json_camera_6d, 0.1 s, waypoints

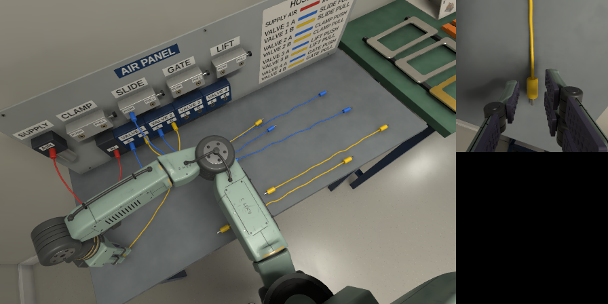R -322 288 666, 6 46 88, 80 50 -32, 28. Base. Camera 753, -8 -44 -89
{"arm": {"position": [-0.322, 0.288, 0.666], "rotation": [0.591, -0.731, 0.341, 0.804, 0.501, -0.320], "gripper": 0.028}, "base": [0.000, 0.000, 0.000]}

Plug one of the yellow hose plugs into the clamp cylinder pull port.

{"arm": {"position": [-0.321, 0.296, 0.682], "rotation": [0.597, -0.725, 0.344, 0.800, 0.507, -0.320], "gripper": 0.028}, "base": [0.000, 0.000, 0.000]}
